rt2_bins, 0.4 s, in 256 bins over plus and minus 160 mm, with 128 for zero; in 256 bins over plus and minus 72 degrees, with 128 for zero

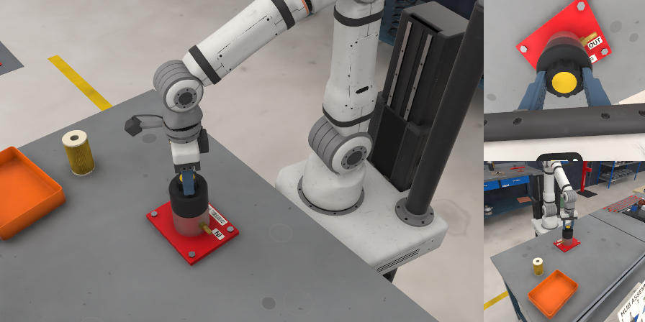R 424 -16 148, 0 0 -100, -27 -96 0, 45. Base. Camera 641 642 846, -33 -65 -69, -89 46 0

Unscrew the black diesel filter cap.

0 128 128 128 128 128 128 125 128 128 128
